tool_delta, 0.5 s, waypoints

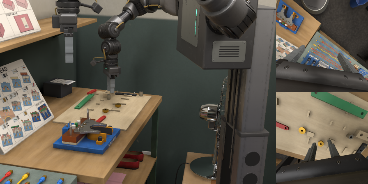R -117 568 1986, 0 100 -1, -34 1 94, 37. L -193 243 1210, 0 100 0, 16 0 -99, 110. Base. Camera 665, 1 28 96, 100 -3 0

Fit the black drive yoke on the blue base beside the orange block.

R414681527499500556500 L500500500 B500500500
